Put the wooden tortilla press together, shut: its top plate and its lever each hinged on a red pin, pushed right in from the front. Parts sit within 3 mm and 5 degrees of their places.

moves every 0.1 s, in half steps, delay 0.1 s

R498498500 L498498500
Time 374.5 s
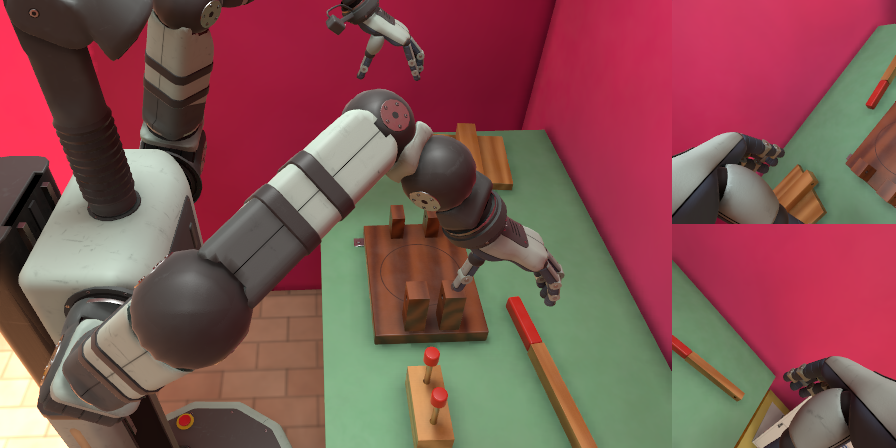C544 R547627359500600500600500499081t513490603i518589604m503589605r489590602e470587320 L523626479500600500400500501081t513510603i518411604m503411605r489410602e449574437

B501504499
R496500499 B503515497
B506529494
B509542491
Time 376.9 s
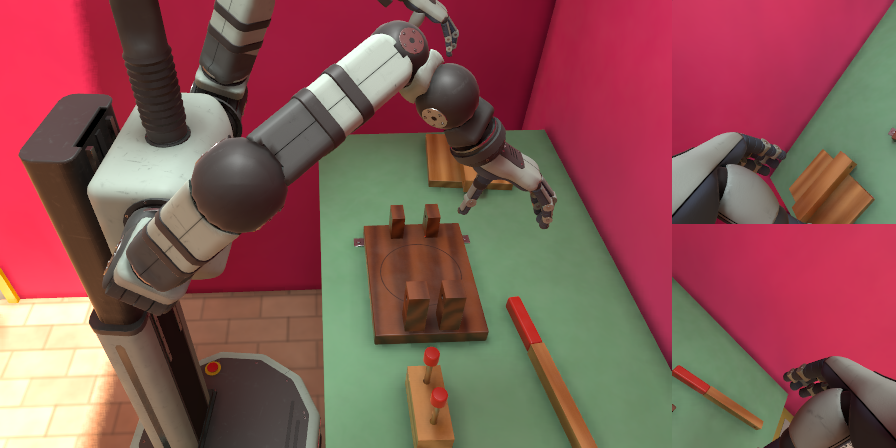C544 R554628391499600500600501493081t513490603i518589604m503589605r489590602e475587357 L548637518495600498401495510077t513506604i518416605m503415605r490415602e473578484

L558578535499502504500t500490501i500505501m500502500
L549582527502500500500t500499500i500501500
L543586523504500499500t500496500i500502500m500502500
L542588518508500497500t500489501i500507501m500505501
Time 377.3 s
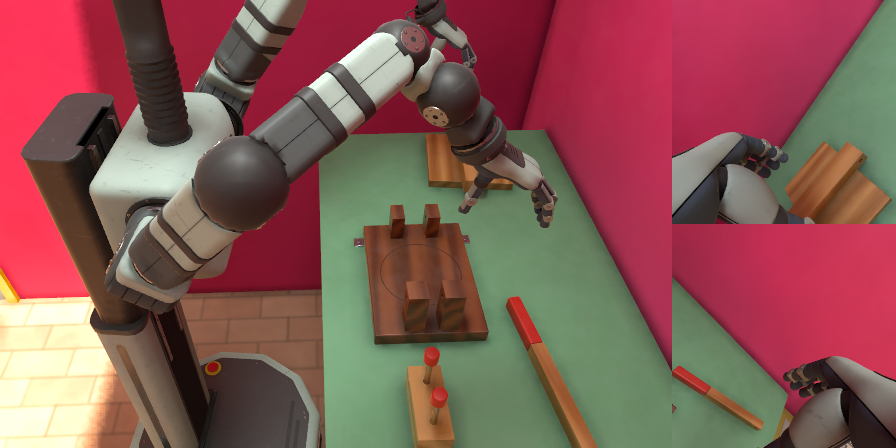C544 R554627391500600500600500493081t513490603i518589604m503589605r489590602e475587357 L560655525493600499401493511070t513501605i518419606m503417605r490417602e487586492

L542590516509500495500t500502499i500499499m500501500
L542592516509498493500i500497499
L540592518509498493500t500508499
L538592518509498495500
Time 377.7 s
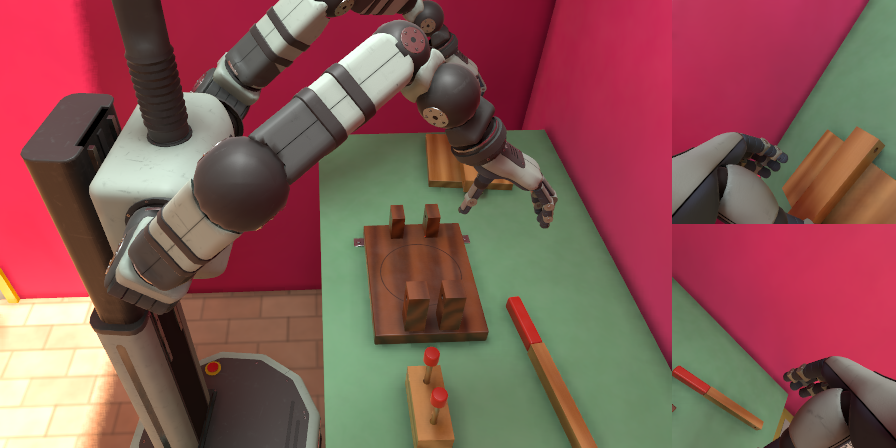C544 R554627391499600500600501493081t513490603i518589604m503589605r489590602e475587357 L569675529496600505401496510070t513502605i518419605m503418605r490417602e498597494

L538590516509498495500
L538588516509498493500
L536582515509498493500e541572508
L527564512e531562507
